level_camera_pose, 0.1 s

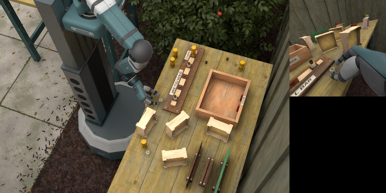R -62 1638 891, 81 58 -8, -9 0 -100, 15, tips 15 26 124, 16 69 125, 7 44 74. Camera 1662, -7 87 48, 100 8 0
R484909473581558492491500400015t500500500i500500500m500500500

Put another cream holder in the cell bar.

R487911472581558494492500400011t500503500i500496500
